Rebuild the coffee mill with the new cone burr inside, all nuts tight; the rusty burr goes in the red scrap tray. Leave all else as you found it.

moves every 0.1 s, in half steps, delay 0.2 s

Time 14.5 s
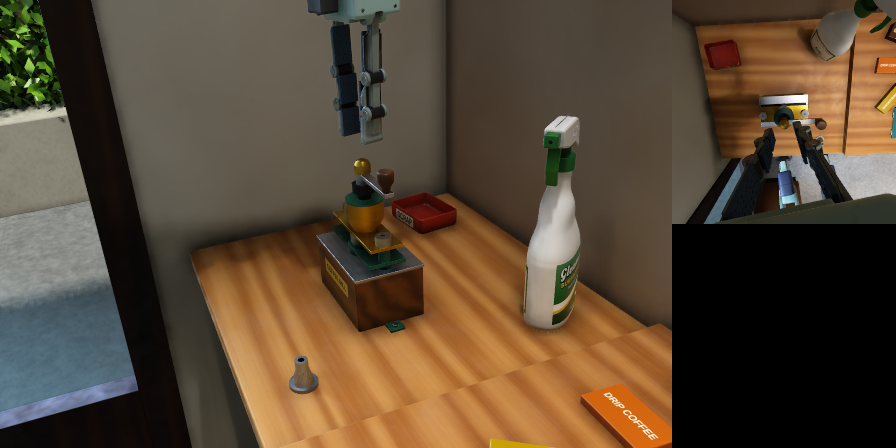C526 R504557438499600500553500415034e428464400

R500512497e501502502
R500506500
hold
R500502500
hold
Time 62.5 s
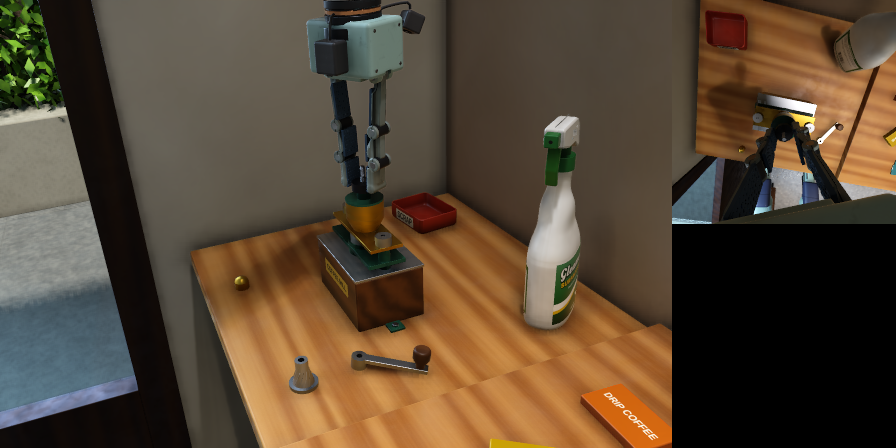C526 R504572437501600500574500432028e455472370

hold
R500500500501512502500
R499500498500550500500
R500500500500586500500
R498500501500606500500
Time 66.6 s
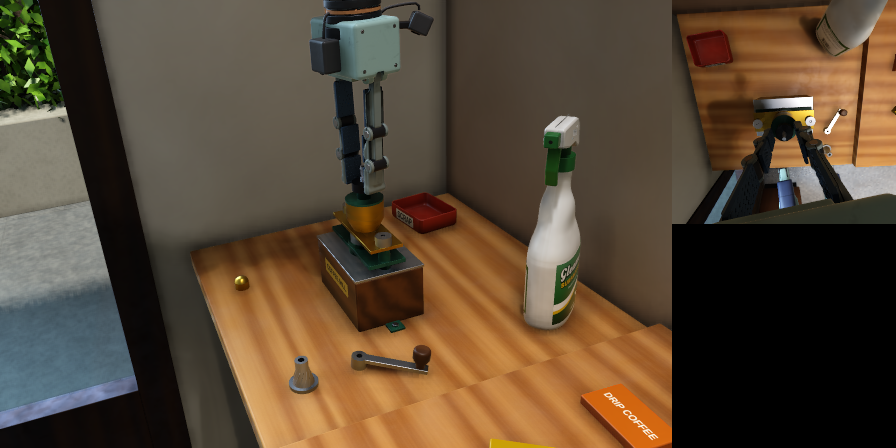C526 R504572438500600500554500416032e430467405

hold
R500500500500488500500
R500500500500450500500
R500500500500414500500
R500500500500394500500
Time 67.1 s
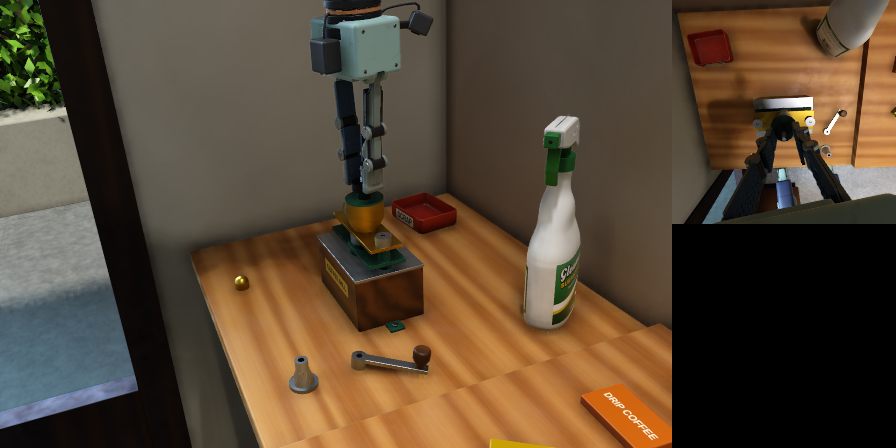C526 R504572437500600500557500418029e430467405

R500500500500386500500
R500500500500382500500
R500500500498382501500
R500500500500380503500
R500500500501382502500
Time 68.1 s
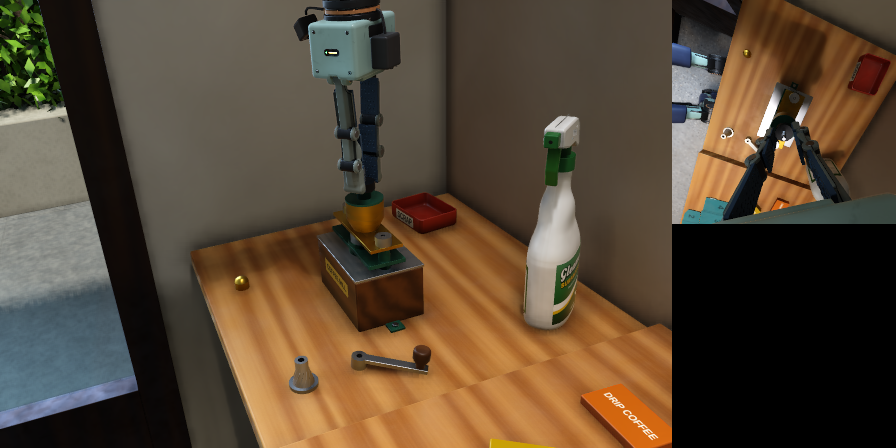C526 R504572437501600500543499590029e436465394

R500500500498384501500
R500500500500380500500
R500500500500380500500
R500500500500384500500
R500500500500382500500
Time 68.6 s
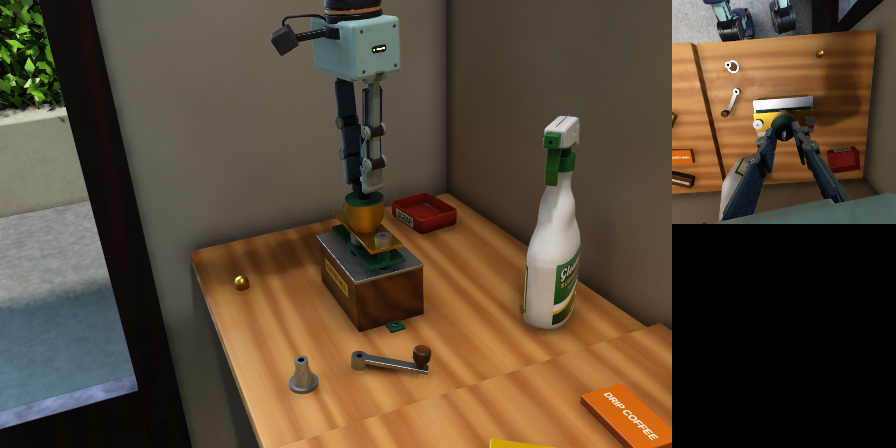C526 R504571437500600500438500579029e440466389

R500500500500382500500
R500500500500380500500
R500500500500384500500
R500500500500382500500
R500500500500382500500e525510473
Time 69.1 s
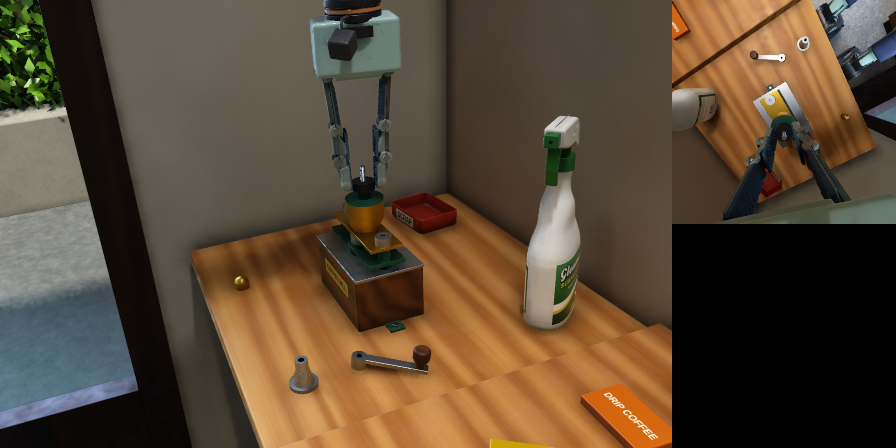C526 R504571437501600500402501479029e444466383

R500500500500382500500
R500498500501382502500
R500498500500384503500
R500496500500384500500
R500496500500384500500
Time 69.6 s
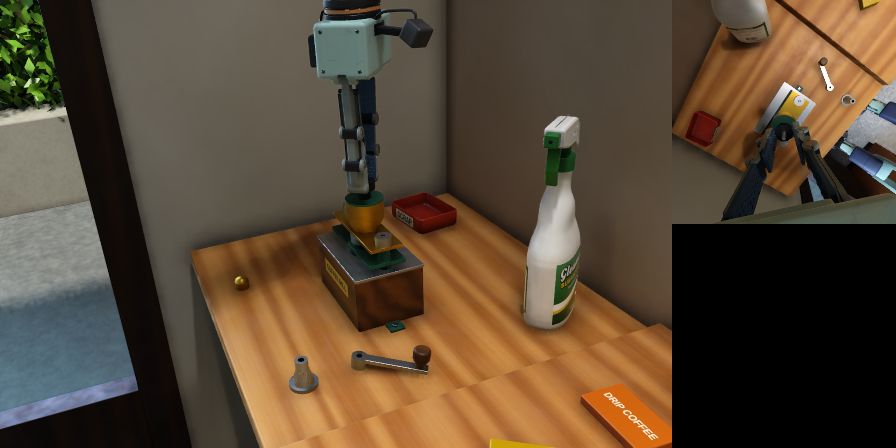C526 R504571437500600500476500403029e449469376

R500496500500392500500
R500494500500412500500e522516476
R500494500500452500500
R500496500500484500500
hold
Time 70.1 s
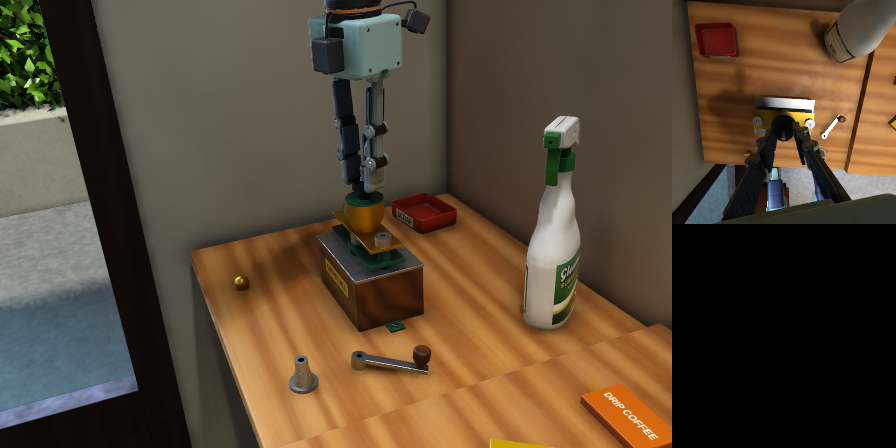C526 R504571437500600500569500427029e455473370

hold
R500474500
R498448501500504500500
R491442505500524500500
R481458512500550500500
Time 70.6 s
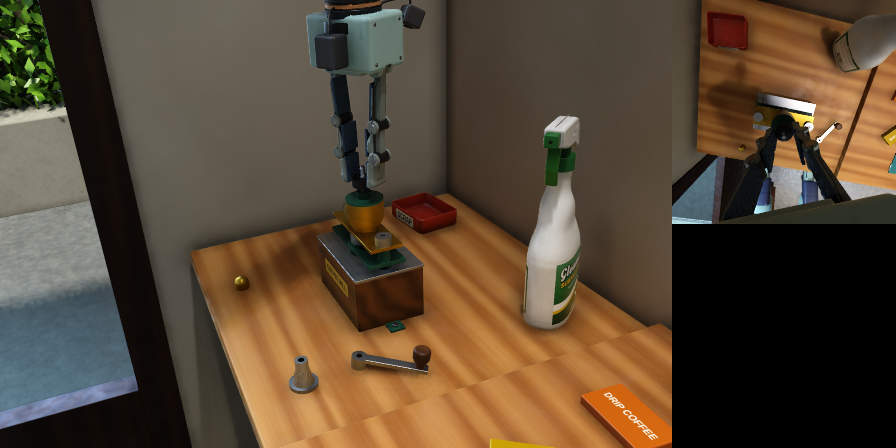C526 R504569437500600500574500433029e455472369

R463486524500580500500
R449512532500602500500
R443534534500612500500
R446542532500614500500
R448550531500616500500
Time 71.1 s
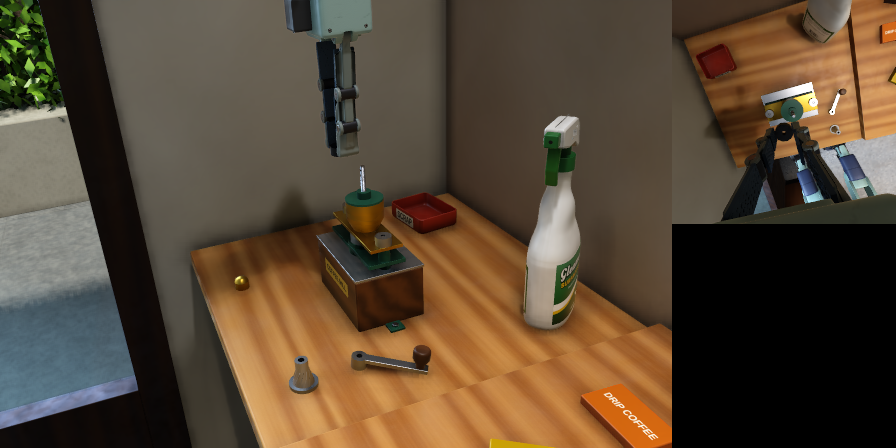C526 R496561442500600500526500403029e447467374

R449552529500616500500
R454556529500614500500
R457558526500614500500
R459560525500616500500
R460562524500614500500
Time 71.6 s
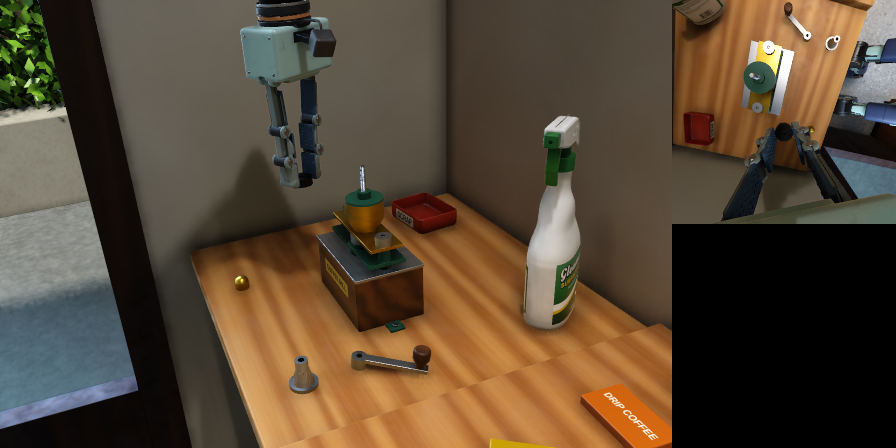C526 R482575450500600500427500431029e440465385

R463566521500614500500
R469568519500614500500
R472568517500614500500
R477570513500608497500
R486568508500578497500
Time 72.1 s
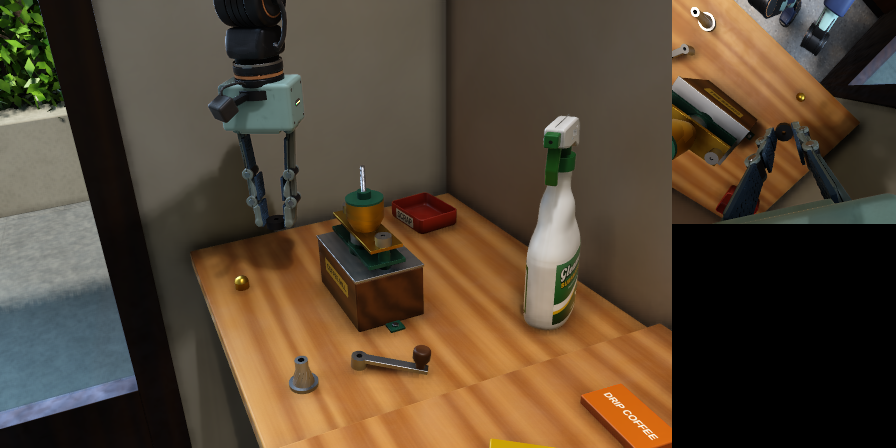C526 R472593457500600500405500532029e438468398

R494564502500546500500
R498544501500518500500
R500526500
R500510500502500499500
hold
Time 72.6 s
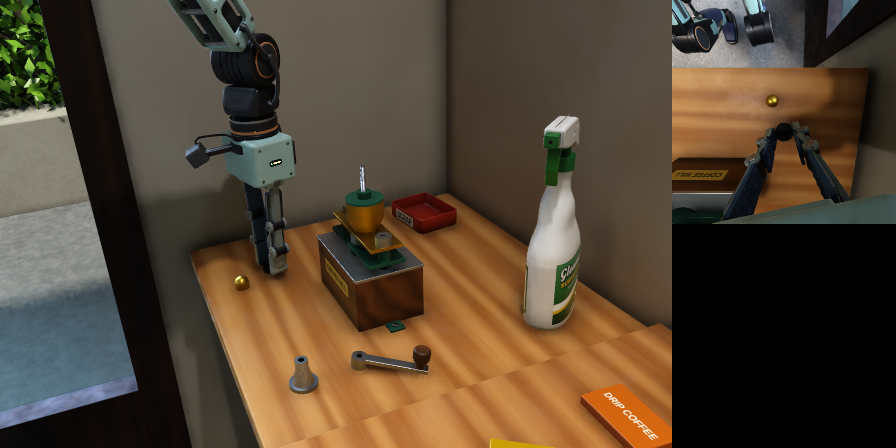C526 R469610459500600500442500581029e438475410

hold
hold
R500500500
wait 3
R500500500500500500510
R500500500500500500509
hold
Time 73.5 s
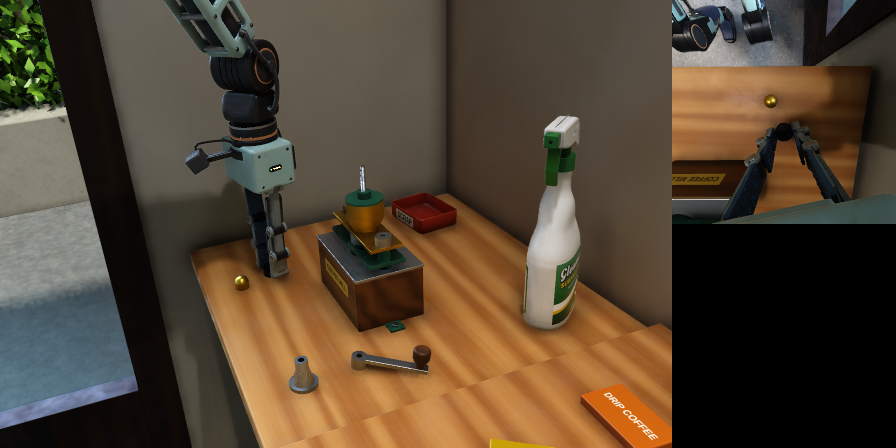C526 R469611459500600500442500581029e438475410

hold
R500490500500502500500
R500468500500504500500
R503440498500522500500
R510416490500556500500
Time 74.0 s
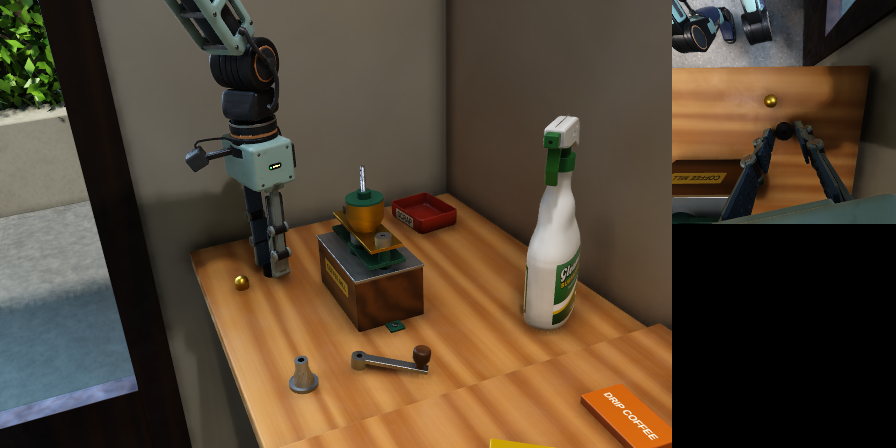C526 R469610459500600500443500582038e438475410

R519402482500586500500
R531398475500600500500
R541404468498604501500
R548412460498606501500
R552418457500606500500
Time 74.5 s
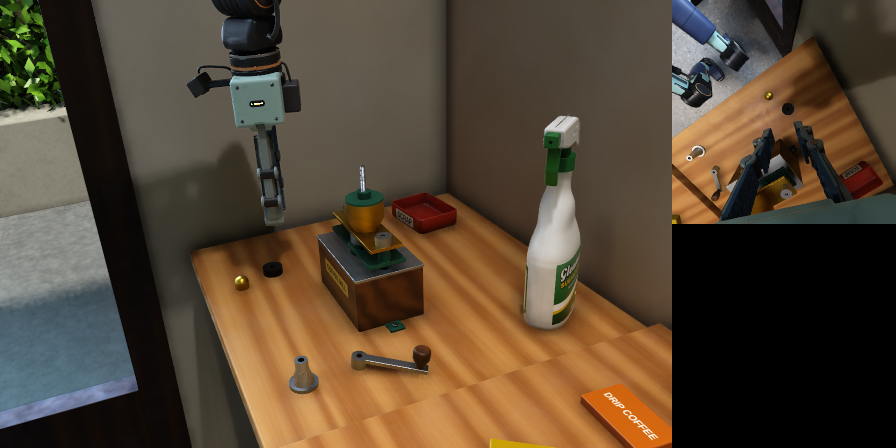C526 R474585454501600501506499600038e428465402

R559424449500606500500
R564432445500604500500
R571442442497606500500
R572458439497604500500
R576480435499606498500
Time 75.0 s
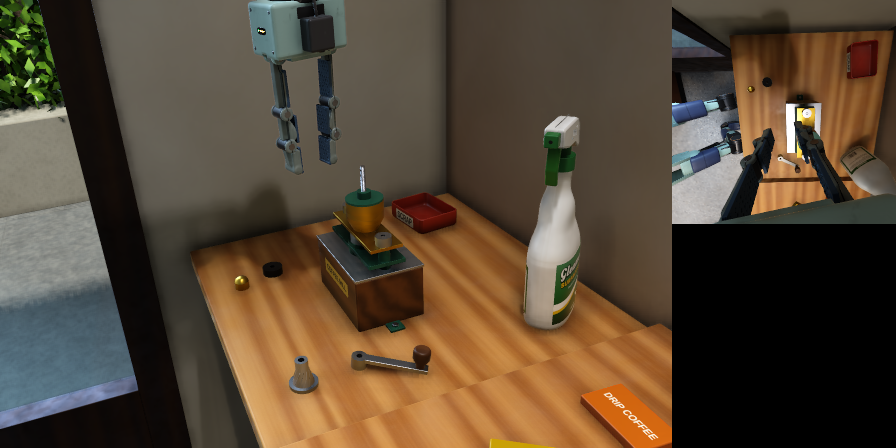C526 R490564441500600501588499548038e423460395

R572506439499606498500
R555540454500606500500
R535560470499592498500
R518558484499564498500
R506544495500536497500
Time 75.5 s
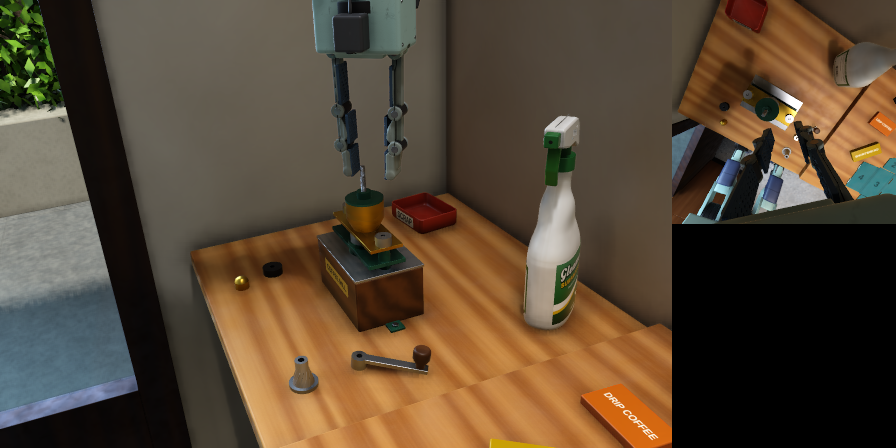C526 R507566426499600500588501453038e430464398

R500522500
R498506501499502498500
hold
hold
R498518501500500500488
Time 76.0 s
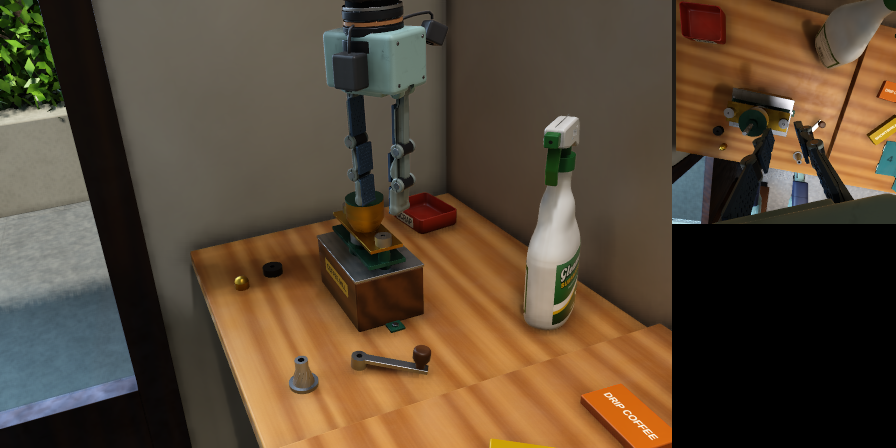C526 R509573425500600500574500433038e432467401

R498538501
R500546500
R505552496
R508558494
R506562495
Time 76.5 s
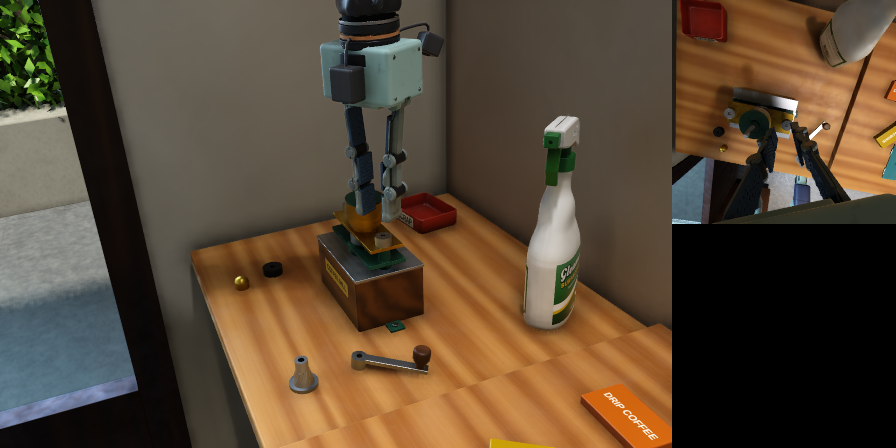C526 R508577426500600502575501434026e434468402

R506560495
R501518502
hold
hold
R500500500500500500484
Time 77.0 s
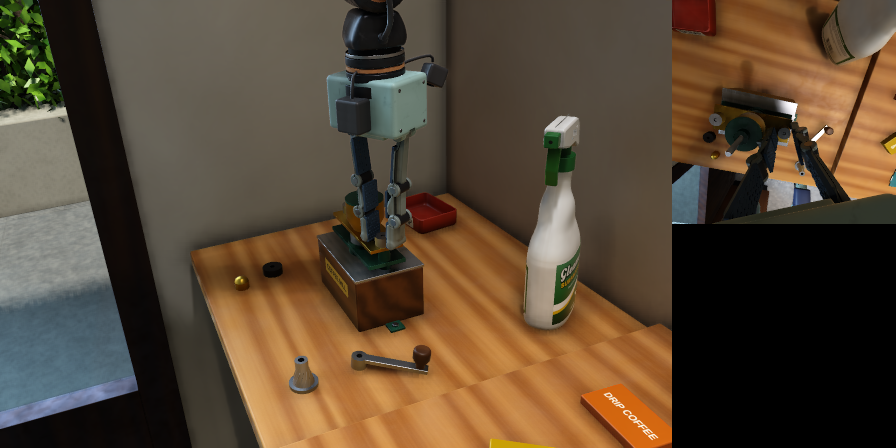C526 R508585425500600500574500433026e436470404

hold
hold
R500498500
hold
hold
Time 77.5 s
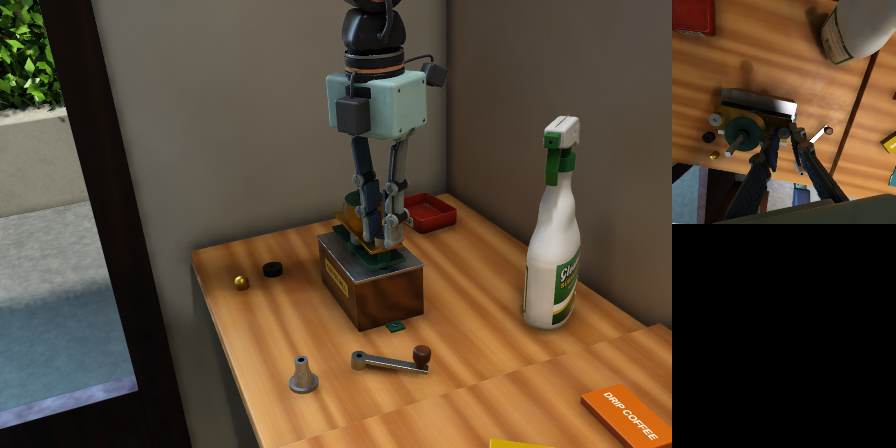C526 R509585425500600500574500433019e436470404

R500498500500494500500
R500498500500474500500
R500498500500446500500
R500498500500416500500
R500498500501394502500
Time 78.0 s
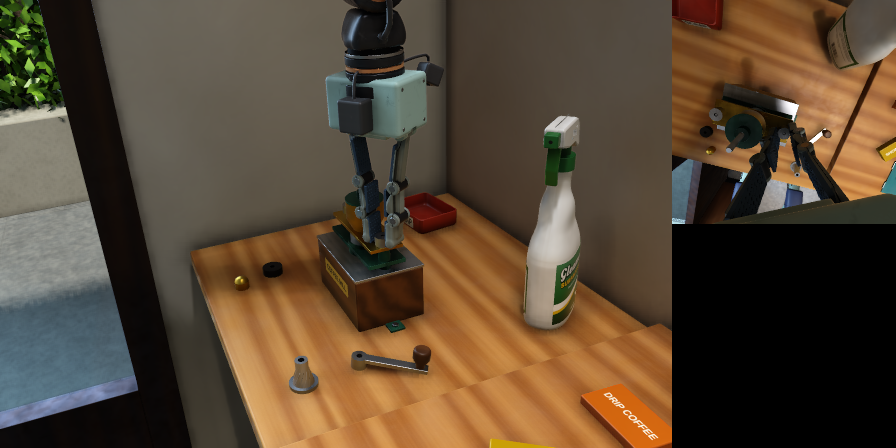C526 R509585425500600500583500444019e436470404

R500500500501384502500
R500500500501382502500
R500500500498382501500
R500500500498382501500
R500500500501382502500
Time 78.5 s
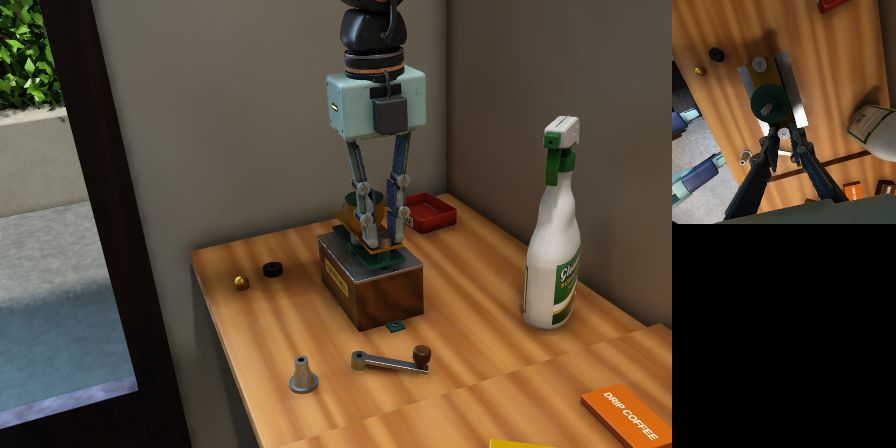C526 R509585425500600500591500541019e440469397

R500500500501380502500
R500500500501384502500
R500500500501384502500
R501500502500382500500
R500500503500382500500
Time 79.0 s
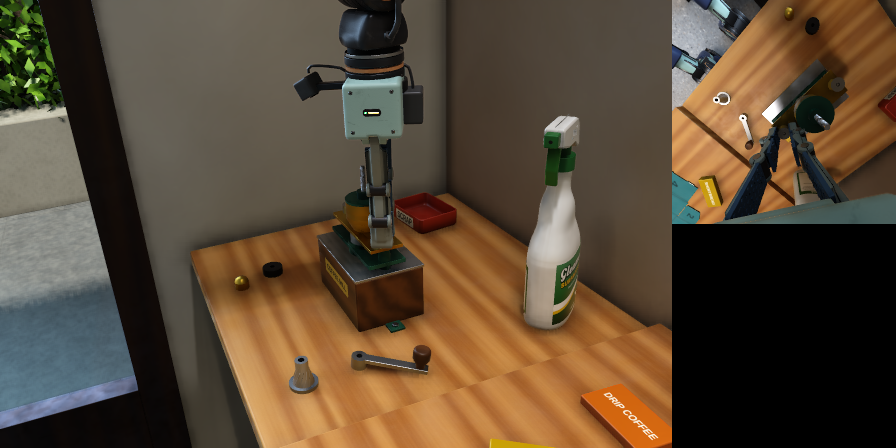C526 R509585425500600500503500600019e443468390

R500500503501384502500
R500500503501384502500
R500500503501382502500
R500500503501382502500
R500500503501380502500
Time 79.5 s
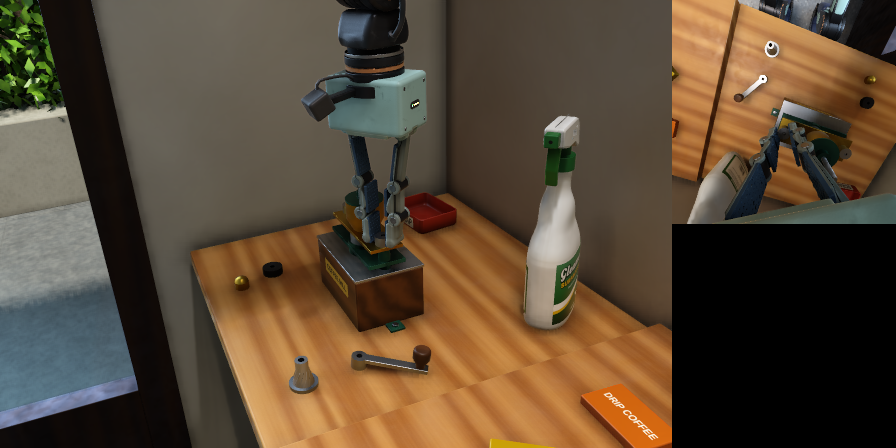C526 R509585425500600500412500548019e447468383

R500500503501382502500e520508467
R500500503501382502500
R500500503501384502500
R500500503501382502500
R500500503501382502500
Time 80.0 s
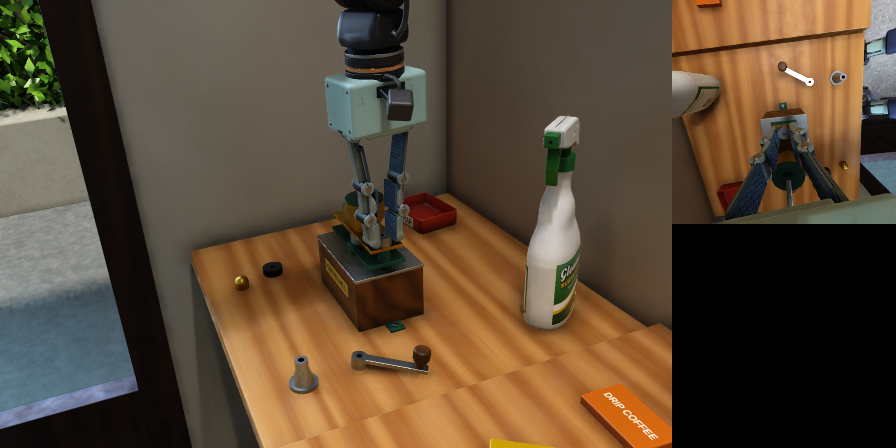C526 R509585425501600500419500442019e451470376

R498500504501382502500
R498500504501382502500
R498500504501382502500
R498500504501386502500
R498500504501404502500
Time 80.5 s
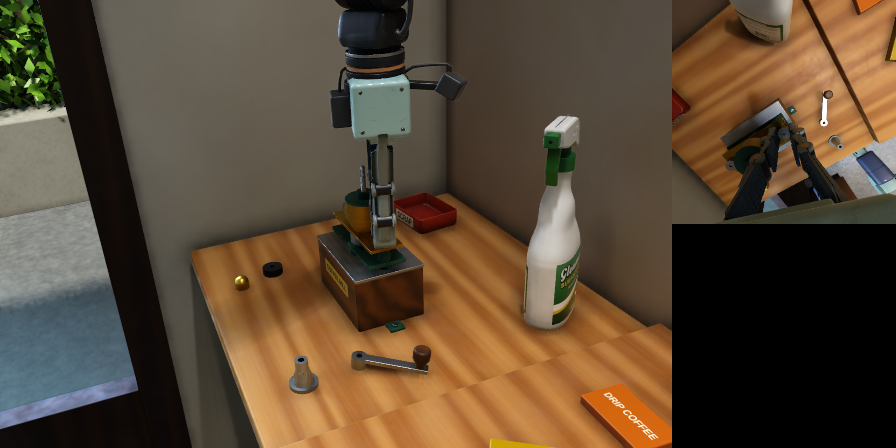C526 R509585425500600500516500401019e456474368

R498500504501430502500e519520470
R498500504501462502500
hold
hold
R500500500500500500500
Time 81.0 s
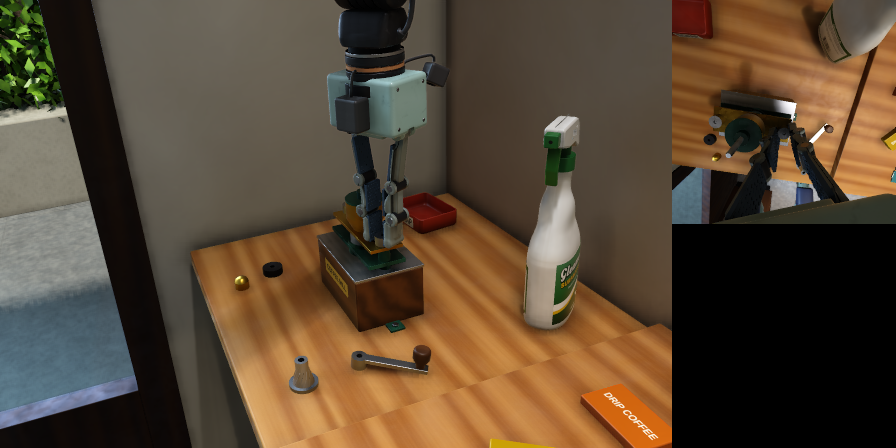C526 R509585425500600499573499431019e461478361

hold
hold
hold
R500500500500502500510
R500500500500500500508
hold
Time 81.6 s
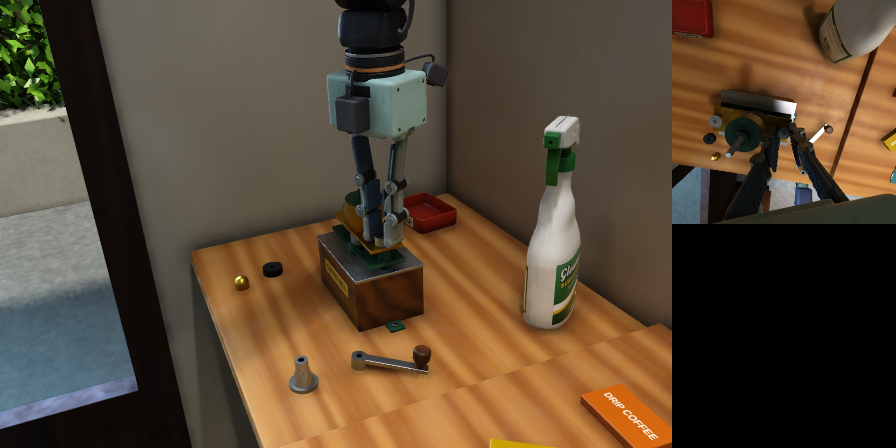C526 R509585425500600499573499431019e461478361

hold
R500500500500502500500
R498498501501522502500
R498492501501548502500
R500488500500578500500
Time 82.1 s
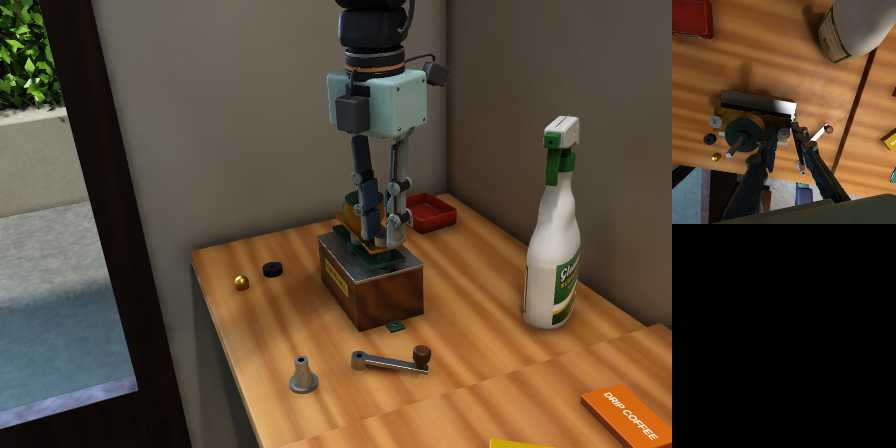C526 R509585425500600499571499430027e461478361

R500484500499602498500
R501488502499616498500
R504494502500620497500
R500500500500620500500
R500500500500618500500
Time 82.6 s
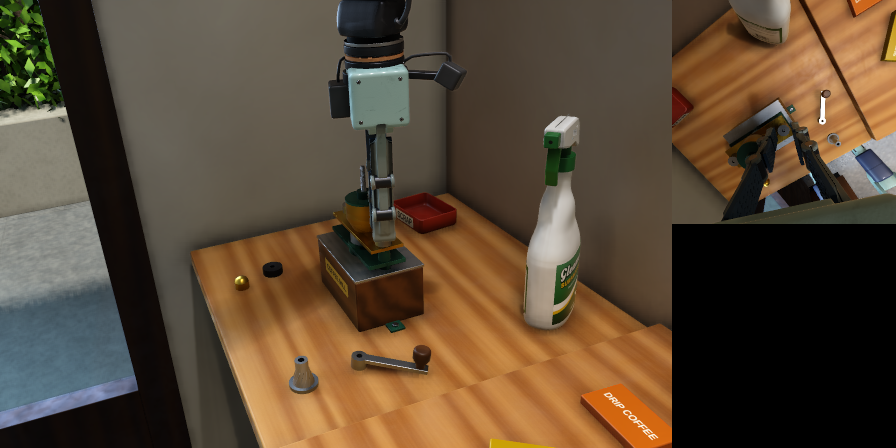C526 R509582424500600500493500400027e456473366

R500500500500618500500
R500500500500616500500
R500500500498616501500
R500498500498616501500
R500498500499616498500
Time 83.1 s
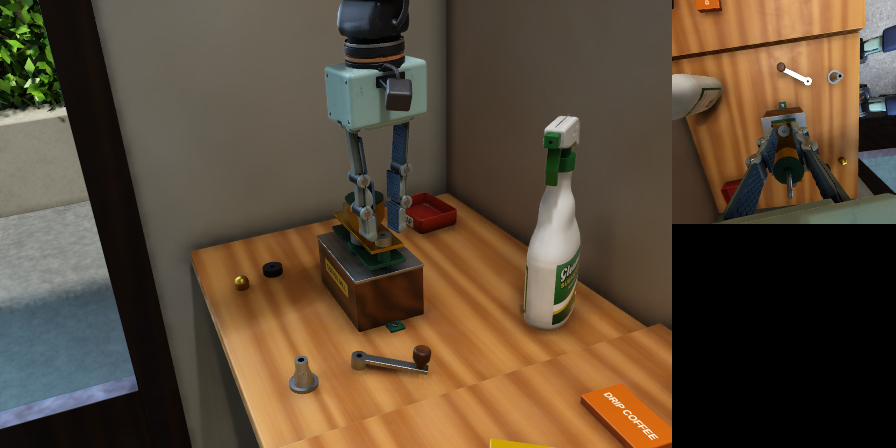C526 R509582424500600500407500463027e451469374

R502500499499618498500
R500502500500618500500
R500500500500618500500
R499498498499618498500
R500500500499616498500e489498519
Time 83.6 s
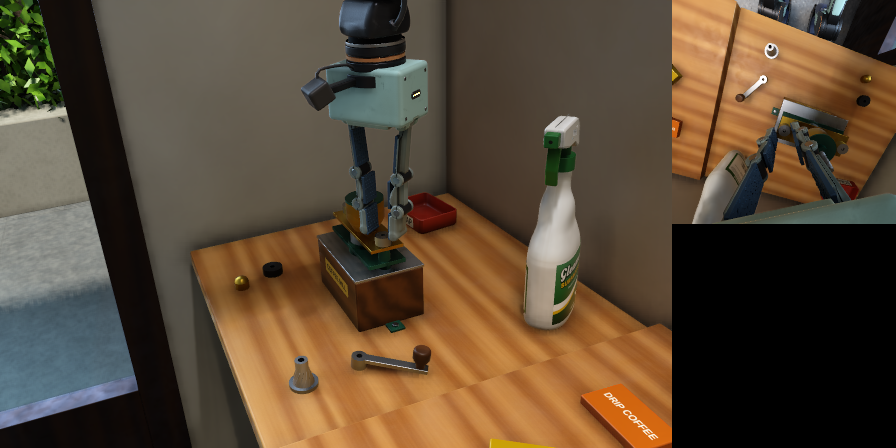C526 R509582425500600500426500567027e446468382

R500500500500618500500
R502500499500616500500
R500500500500618500500
R500500500500616500500
R500500500500616500500
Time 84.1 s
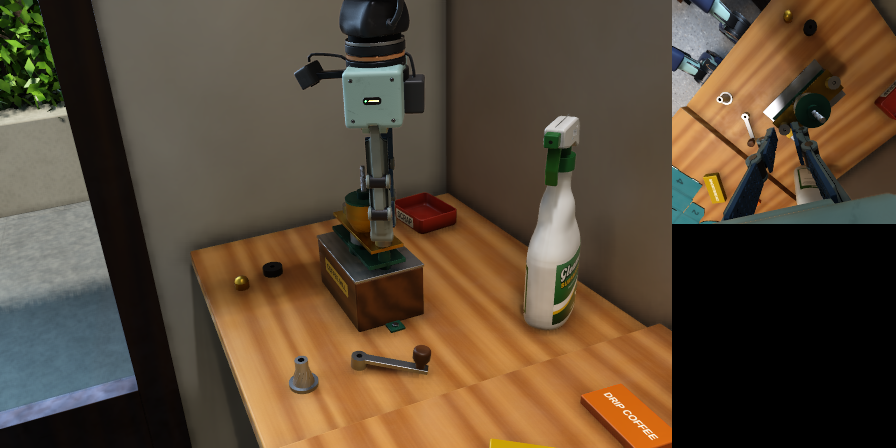C526 R509582424500600500527500596027e443467388

R500500500499618498500
R500500500499620498500
R500500500500616500500
R500506500500616500500
R498512501499616498500
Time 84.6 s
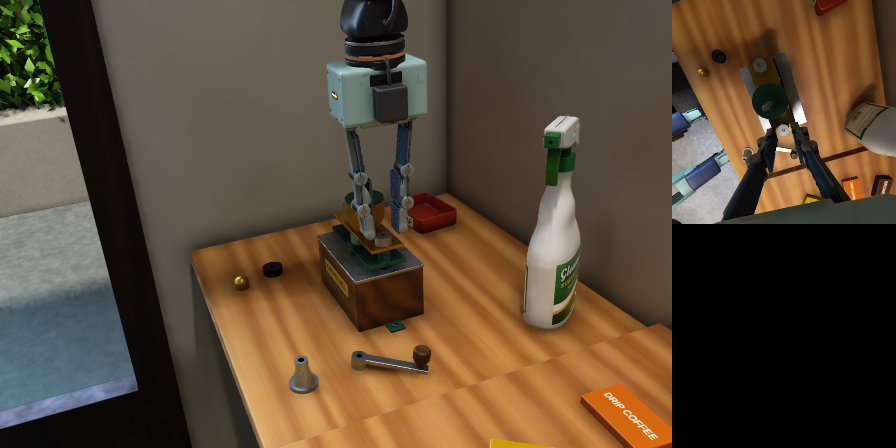C526 R509582424500600500598500519027e439467395

R498512504499600498500
R498510501500576500500
R500508500500544500500
hold
hold
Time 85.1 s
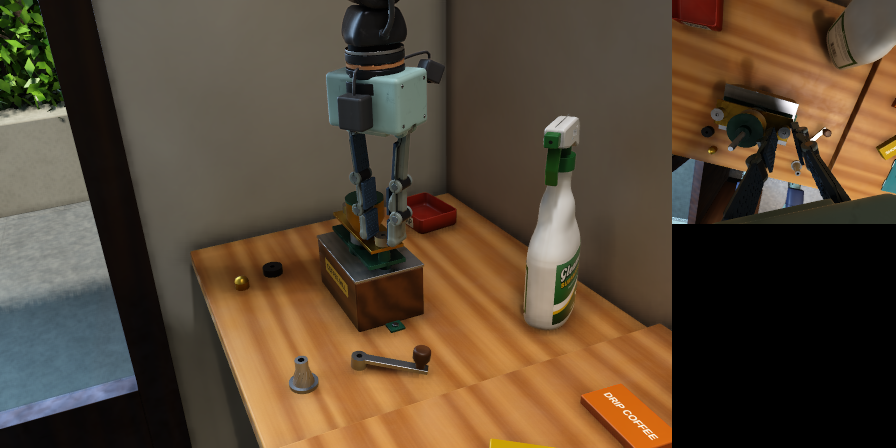C526 R509584425500600500576500436027e437469402

hold
R500500500500500500483
hold
hold
hold
hold
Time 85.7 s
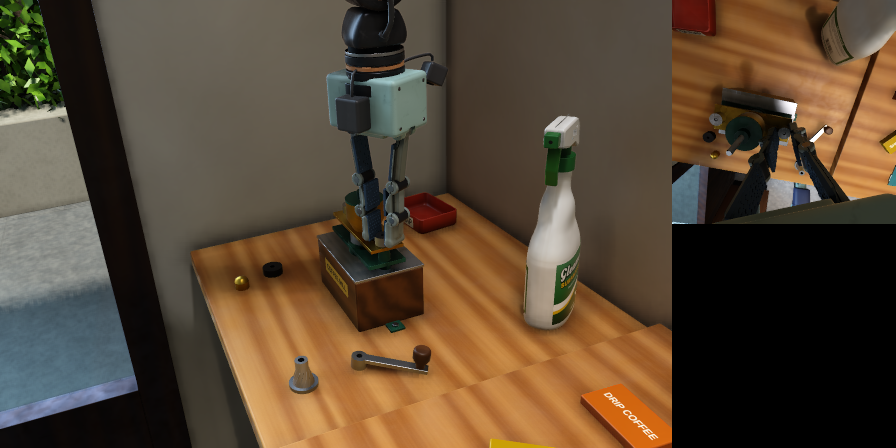C526 R509585425500600500574500433019e437470403

hold
R500500500500490500500
R500500500500466500500
R500500500500438500500
R500500500500410500500
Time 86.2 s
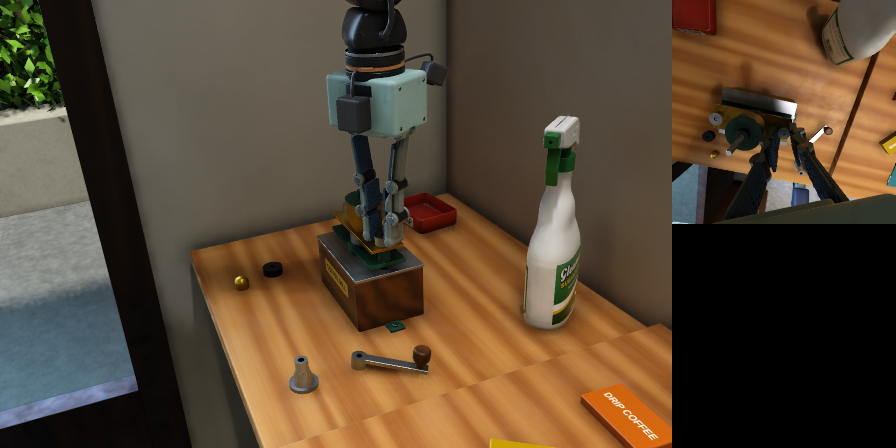C526 R509585425500600500576500435019e437470403

R500500500501390502500
R500500500501382502500
R500500500501382502500
R500500500500382503500
R500500500500384503500
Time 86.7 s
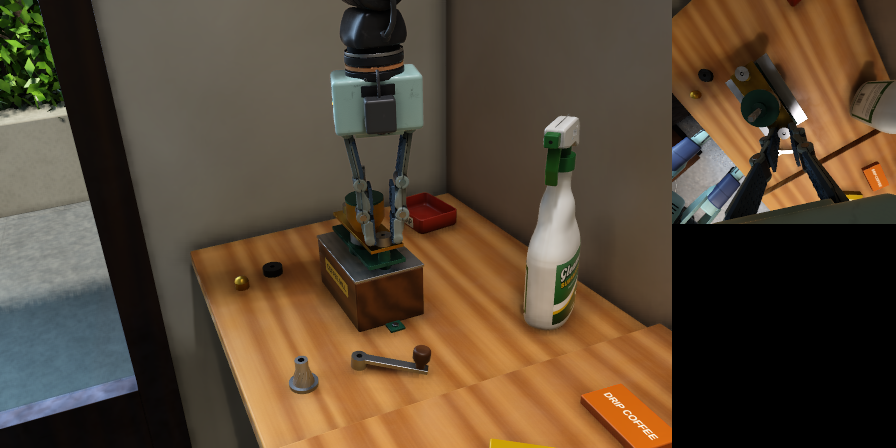C526 R509585425501600500599499516019e440468397

R500500500501382502500
R500500500500382500500e518500468
R500500500500382500500
R500500500501382502500
R500500500501384502500
